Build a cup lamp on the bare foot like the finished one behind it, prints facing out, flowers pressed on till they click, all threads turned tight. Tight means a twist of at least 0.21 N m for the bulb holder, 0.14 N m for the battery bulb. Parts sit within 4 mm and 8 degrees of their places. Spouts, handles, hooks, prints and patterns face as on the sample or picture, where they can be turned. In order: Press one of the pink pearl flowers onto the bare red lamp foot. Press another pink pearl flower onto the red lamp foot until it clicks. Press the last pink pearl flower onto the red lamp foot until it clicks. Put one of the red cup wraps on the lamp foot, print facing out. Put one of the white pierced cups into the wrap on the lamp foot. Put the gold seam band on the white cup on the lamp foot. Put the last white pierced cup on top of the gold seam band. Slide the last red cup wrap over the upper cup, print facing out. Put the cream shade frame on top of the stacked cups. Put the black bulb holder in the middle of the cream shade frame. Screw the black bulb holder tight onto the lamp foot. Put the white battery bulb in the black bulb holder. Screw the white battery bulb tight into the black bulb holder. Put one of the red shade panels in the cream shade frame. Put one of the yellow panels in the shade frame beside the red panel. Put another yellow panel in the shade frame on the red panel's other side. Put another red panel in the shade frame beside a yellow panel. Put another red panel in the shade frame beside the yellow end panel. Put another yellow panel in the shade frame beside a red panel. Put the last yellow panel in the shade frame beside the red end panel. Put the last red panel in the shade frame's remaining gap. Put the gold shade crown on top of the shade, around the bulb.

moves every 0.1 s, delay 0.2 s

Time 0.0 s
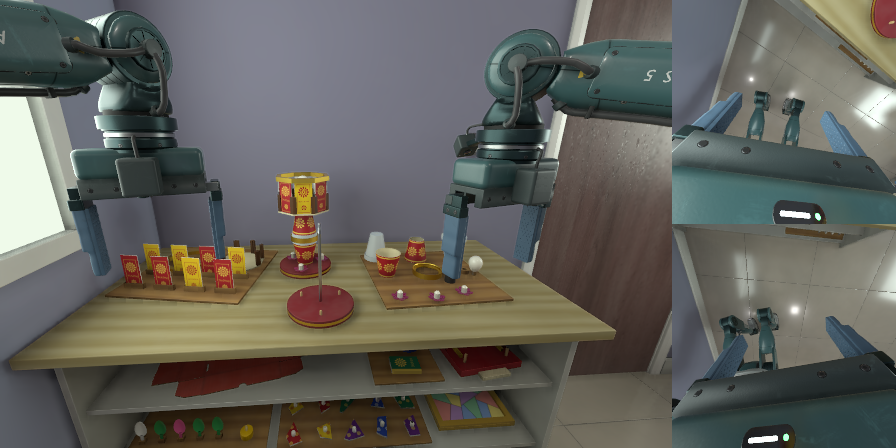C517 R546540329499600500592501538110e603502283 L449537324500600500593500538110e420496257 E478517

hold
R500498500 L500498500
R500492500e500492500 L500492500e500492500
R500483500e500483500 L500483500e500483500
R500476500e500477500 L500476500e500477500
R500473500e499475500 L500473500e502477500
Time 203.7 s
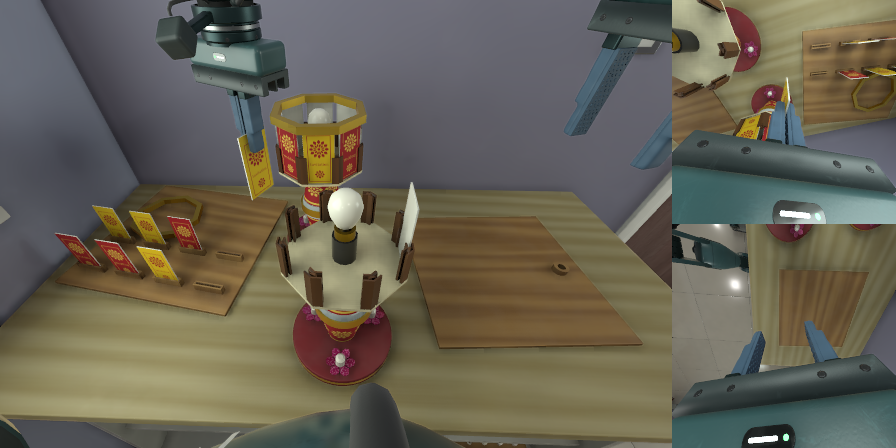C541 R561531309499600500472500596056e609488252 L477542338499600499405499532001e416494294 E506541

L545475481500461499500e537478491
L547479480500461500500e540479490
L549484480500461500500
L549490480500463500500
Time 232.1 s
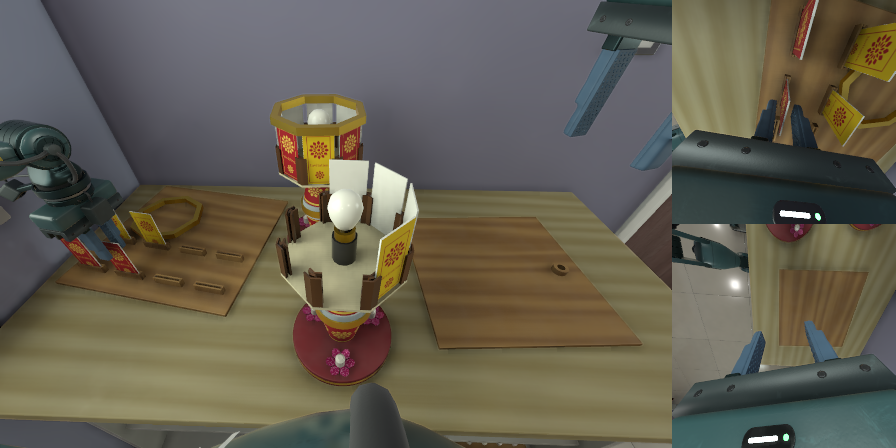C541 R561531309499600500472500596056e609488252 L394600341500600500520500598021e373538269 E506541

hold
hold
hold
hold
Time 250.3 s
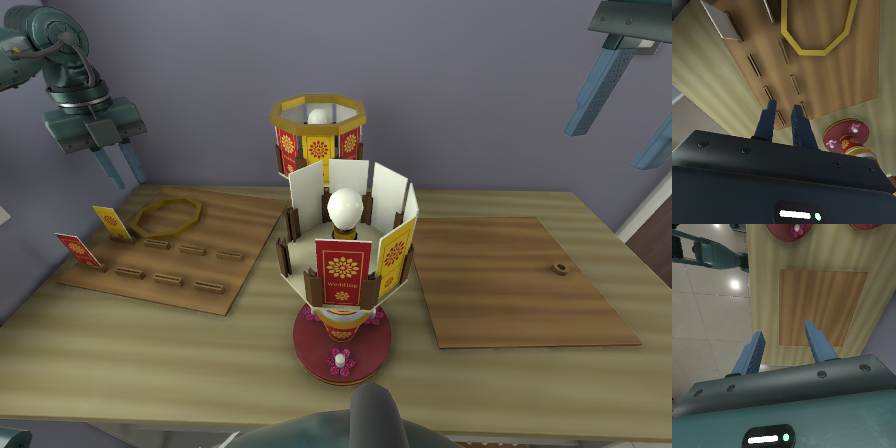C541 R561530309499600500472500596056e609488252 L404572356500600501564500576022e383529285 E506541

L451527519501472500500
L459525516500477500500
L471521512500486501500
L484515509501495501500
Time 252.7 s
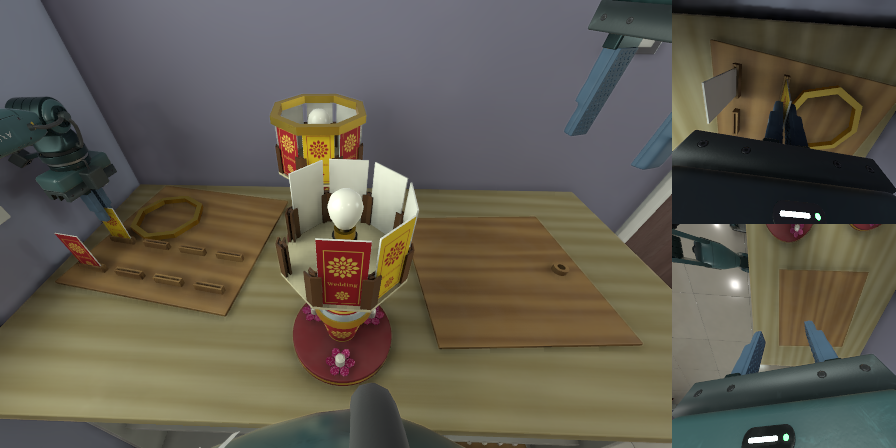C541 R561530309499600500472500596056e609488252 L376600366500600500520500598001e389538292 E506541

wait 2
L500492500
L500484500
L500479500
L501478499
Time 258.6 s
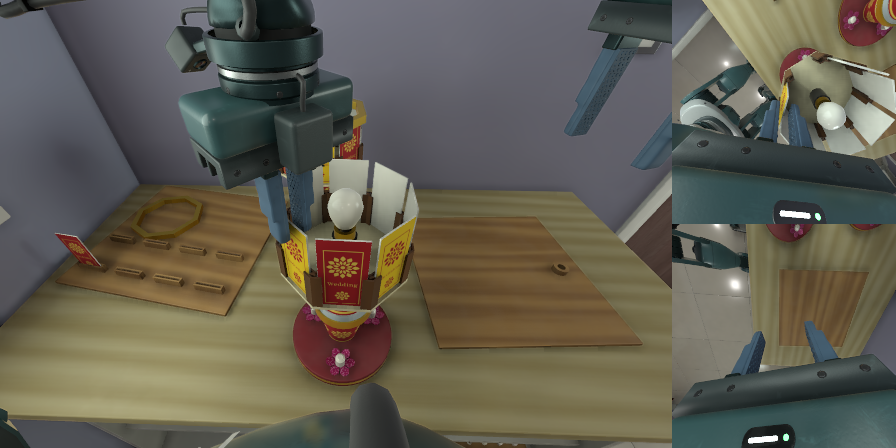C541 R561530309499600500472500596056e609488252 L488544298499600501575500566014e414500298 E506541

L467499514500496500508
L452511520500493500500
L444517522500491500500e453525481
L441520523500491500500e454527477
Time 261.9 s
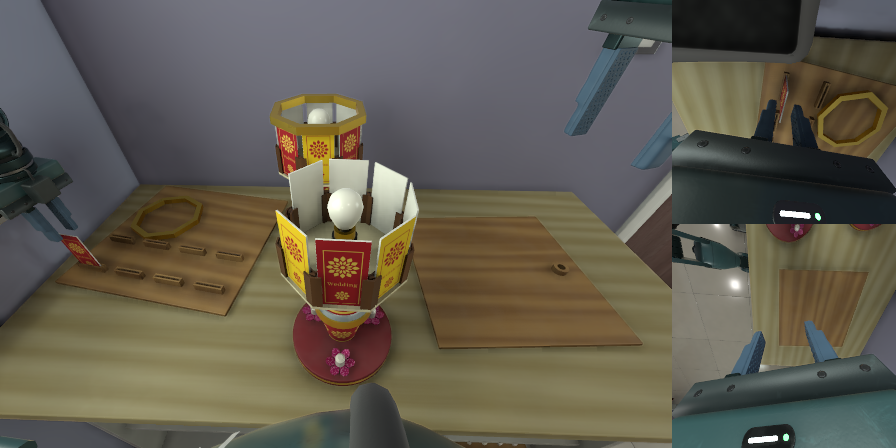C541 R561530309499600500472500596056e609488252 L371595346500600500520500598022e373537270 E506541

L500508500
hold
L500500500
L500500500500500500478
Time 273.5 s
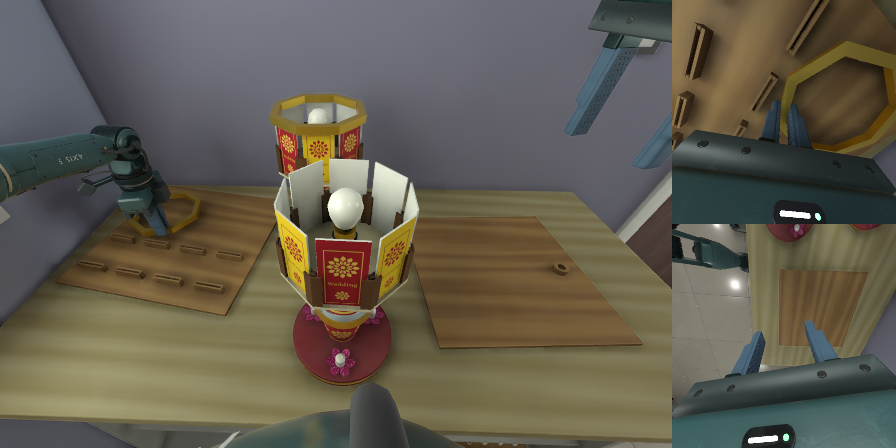C541 R561530309499600500472500596056e609488252 L400610370500600500486500599011e393539297 E506541

L511442492500520500500e493474491
L515441490500521500500e495473491
L519441487499522500500
L523444483499522500500
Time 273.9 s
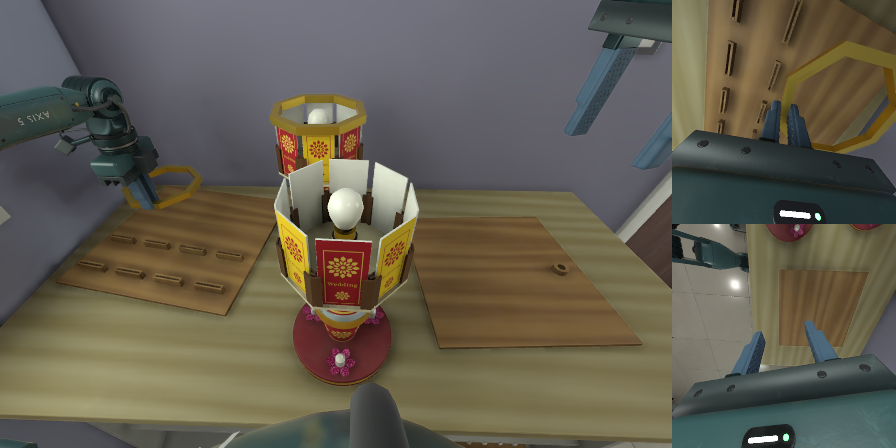C541 R561531309499600500472500596056e609488252 L404586367500600501513499599011e390529292 E506541

L526447481500521500500
L528449479500521500500
L531450477499522500500
L534454476499522500500
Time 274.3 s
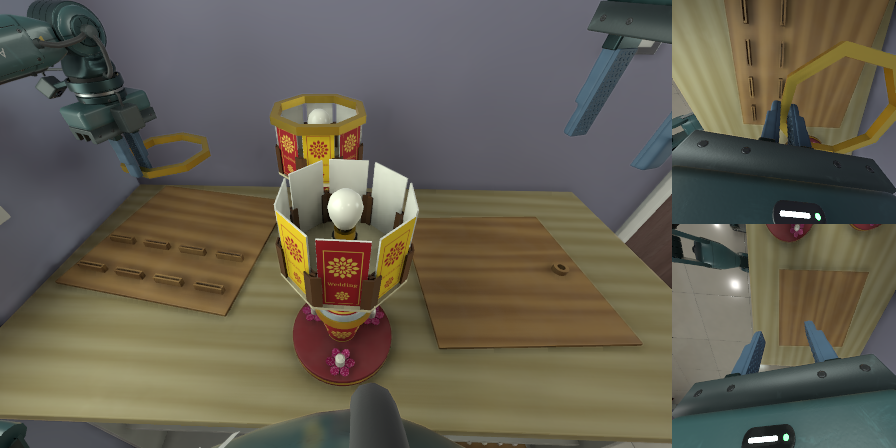C541 R561531309499600500472500596056e609488252 L414563359499600501544499590011e388521289 E506541

L538456474500522500500
L539461472500521500500e507481498
L541463471499522499500e509476496
L544467469499522499500e512473496
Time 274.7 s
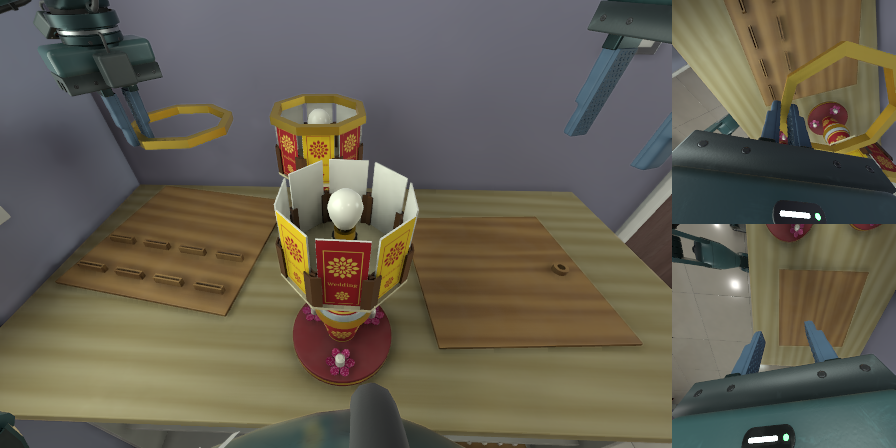C541 R561530309499600500472500596056e609488252 L429545348499600501570500572011e390513288 E506541

L546470467500522500500e514471495
L548476466500522500500e515475497
L549481466499522499500e516480501
L551488465499522499500e518484504
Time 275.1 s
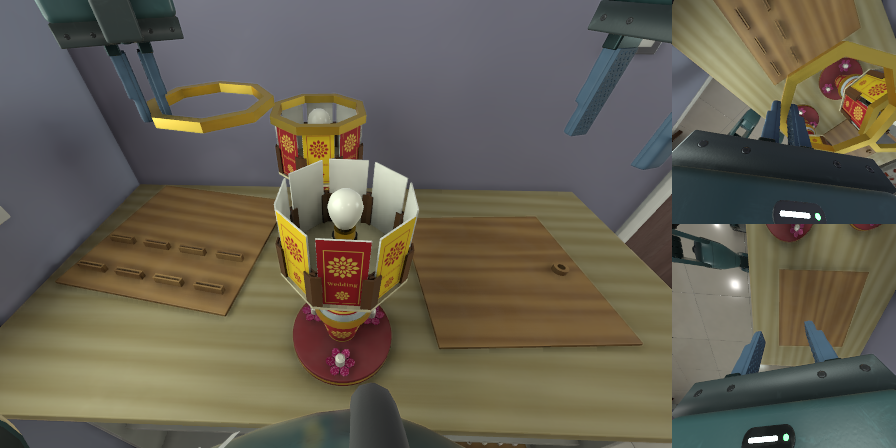C541 R561530309499600500472500596056e609488252 L448532334499600501589500546011e396502286 E506541

L552493464500522499500
L552501463500522500500
L550508464499521500500
L543517470499518499500e520495510
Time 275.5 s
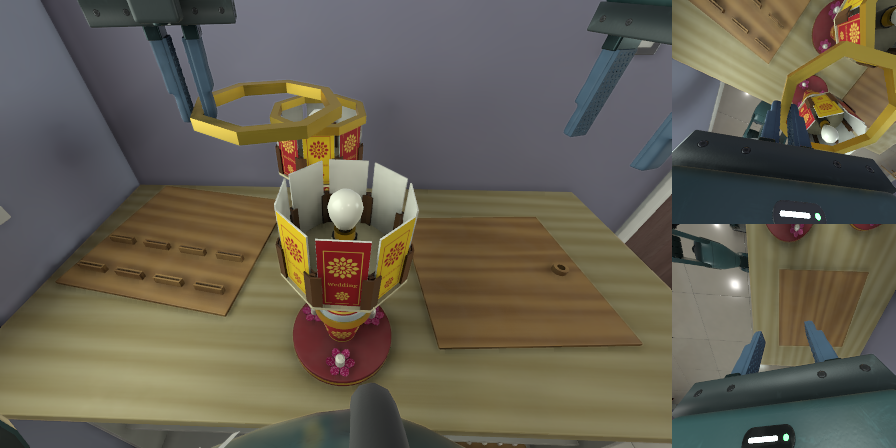C541 R561531309499600500472500596056e609488252 L469529319499600501599501515011e404496288 E506541

L534522476500515499500e516498508
L521523485500509499500e510502507
L511519493e504504506
L504511498
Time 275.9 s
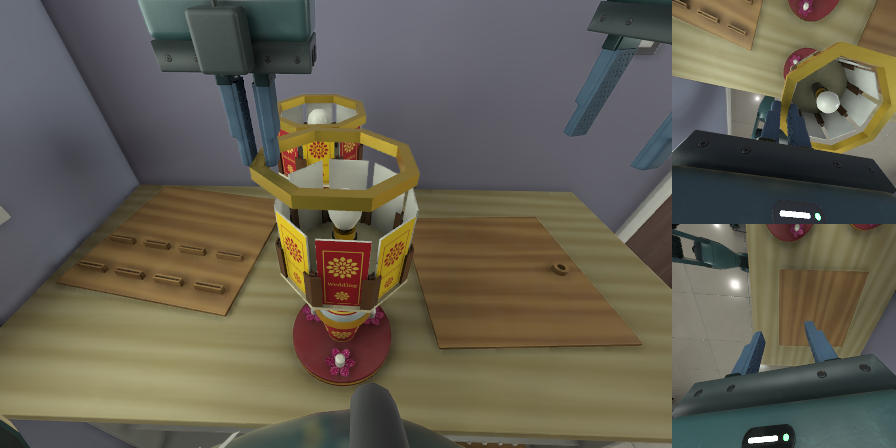C541 R561530309499600500472500596056e609488252 L483537309499600501600501494011e411495292 E506541

hold
hold
hold
hold
hold
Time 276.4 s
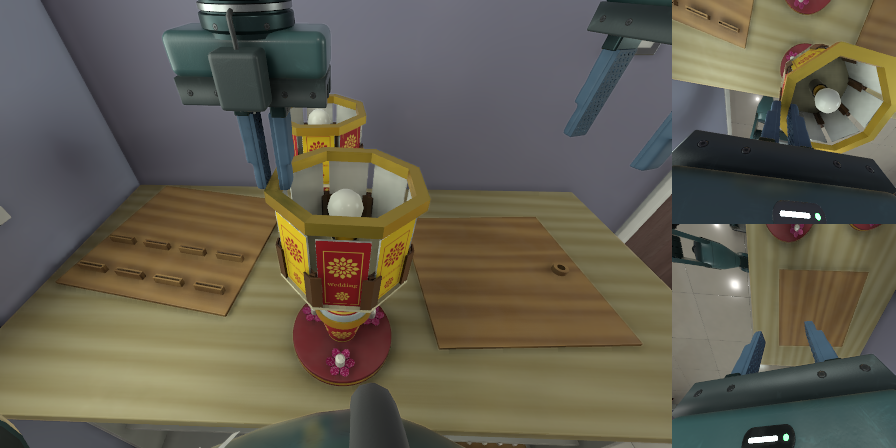C541 R561531309499600500472500596056e609488252 L484540308500600501600500494011e412496293 E506541

L500502501503500499500
L499504501506500498500
L499505500
L500505500502500500500
L500506500
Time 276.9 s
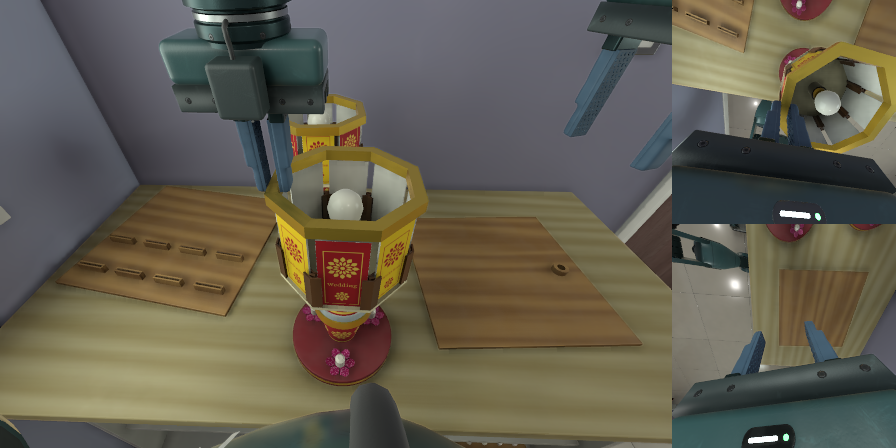C541 R561531309499600500472500596056e610488252 L484541308502600506600499494011e410496292 E506541

L500506500500500500500
L500505500
L500505500500500500513
hold
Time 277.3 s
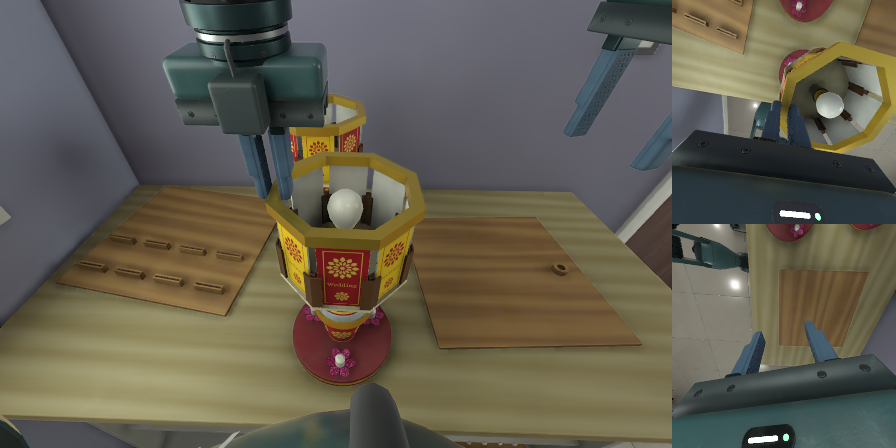C541 R561531309499600500472500596056e610488252 L484544308501600507600499494012e410497293 E506541

L500502500
hold
hold
hold
L500492500
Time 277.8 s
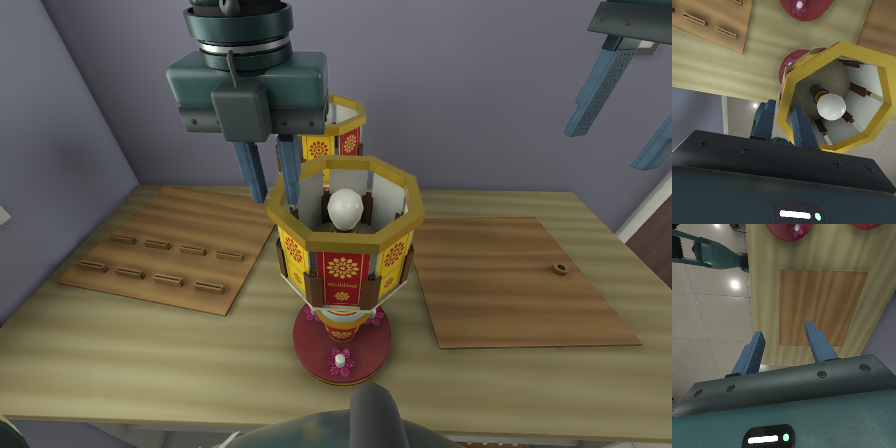C541 R561531309499600500472500596056e609488252 L484545308501600507600499494024e410497293 E506541

L500484500
L500475500
L497470500e501489491
L487473501
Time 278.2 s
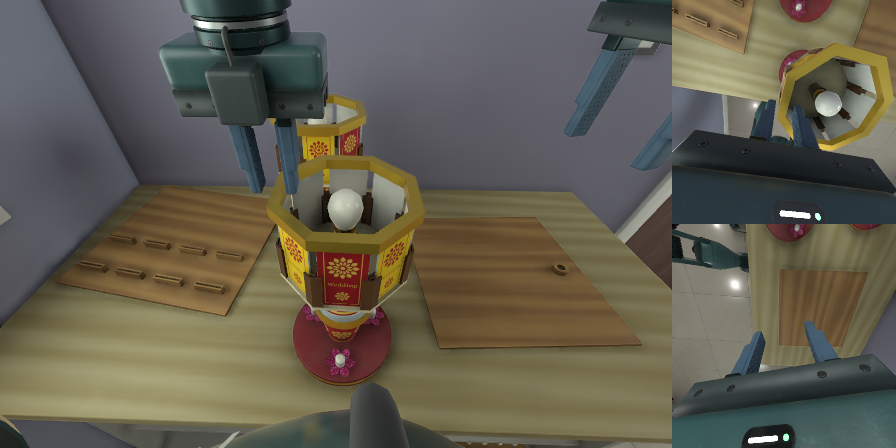C541 R561531309499600500472500596056e609488252 L484539308501600507600499494024e410496292 E506541

L474481502499500500500
L460488503498500500500
L449492504497500501540e465514484
L444496504497500501540e463517481
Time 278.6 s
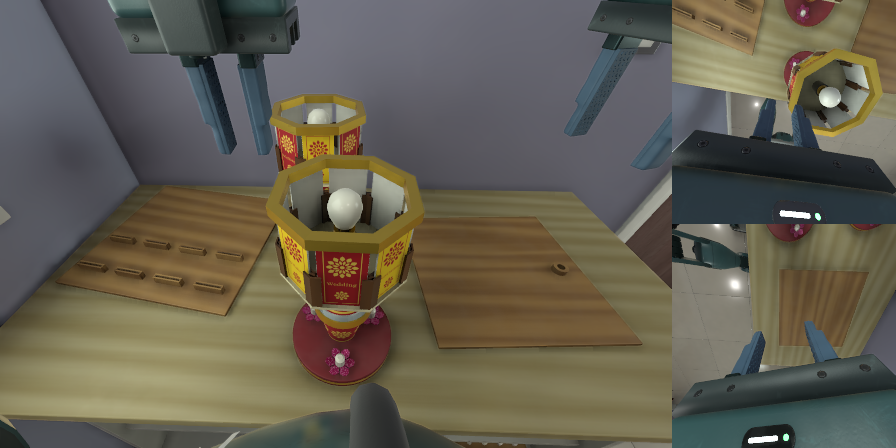C541 R561531309499600500472500596056e609488252 L474530309501600505600499494024e404496287 E506541

L444499504497500501540e465519480
L450502504498500501540e471515479
L458503504499500501535e477512480
L470503502e484509486
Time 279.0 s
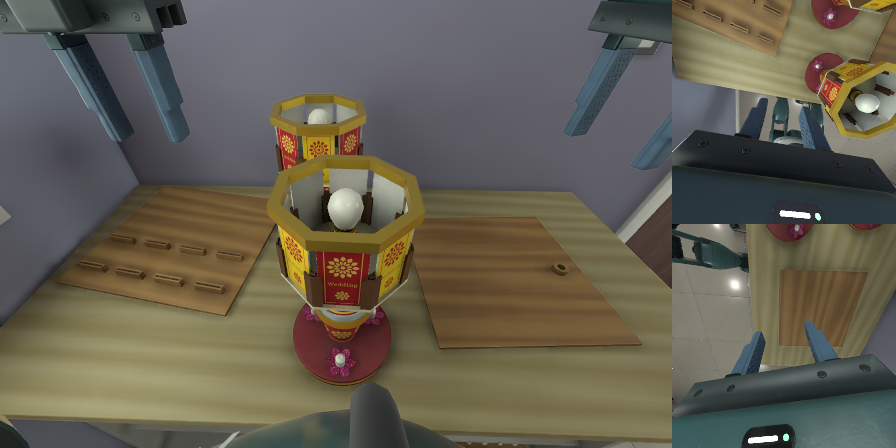C541 R561530309499600500472500596056e610488252 L452529311501600501600500494054e389503279 E506541

L480503502
L490502501
hold
hold
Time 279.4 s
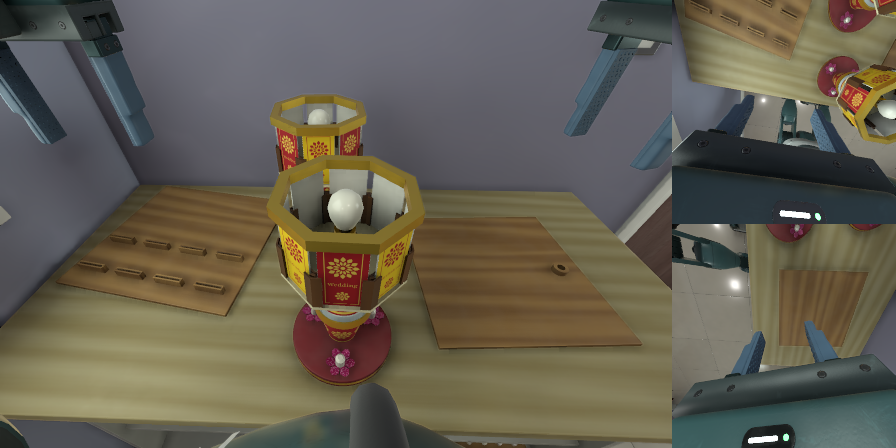C541 R561531309499600500472500596056e610488252 L442530311500600501600500493080e384506275 E506541

hold
hold
hold
hold
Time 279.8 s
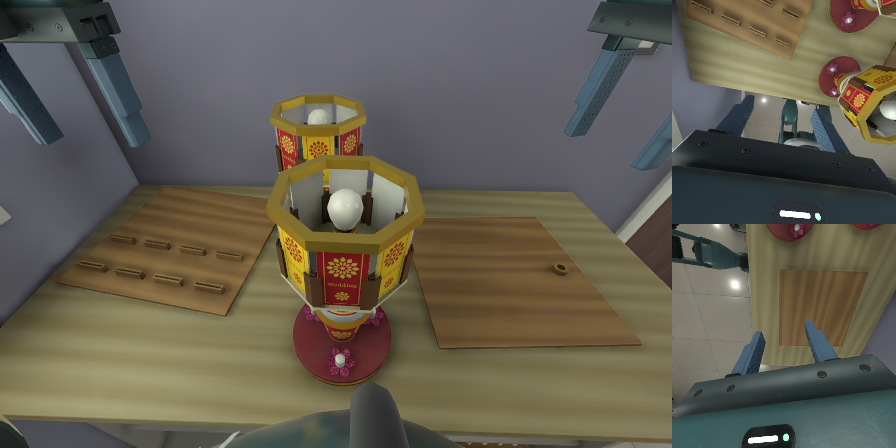C541 R561531309499600500472500596056e609488252 L442530311500600501600500494080e384506275 E506541

hold
hold
hold
hold
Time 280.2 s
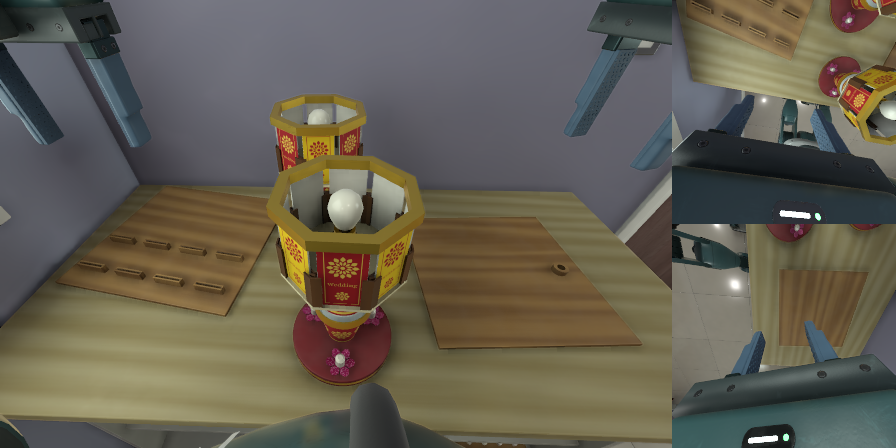C541 R561531309499600500472500596056e609488252 L442530311500600501600500494080e384506275 E506541

hold
hold
hold
hold
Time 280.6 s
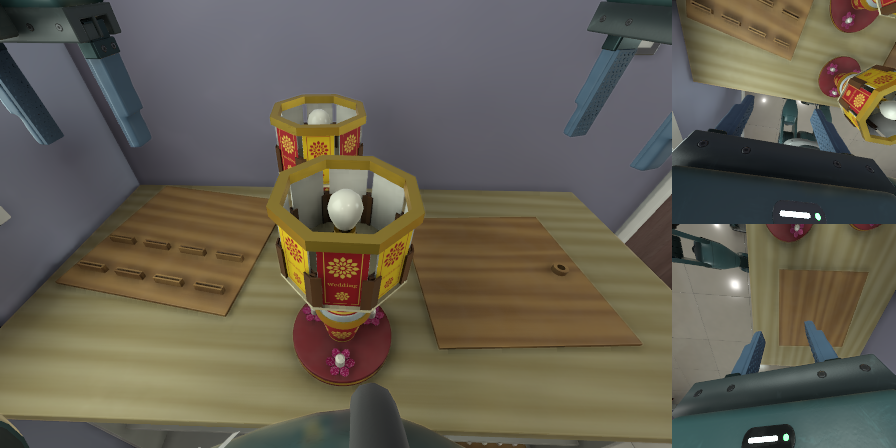C541 R561531309499600500472500596056e609488252 L442530311500600501600500494080e384506275 E506541

done
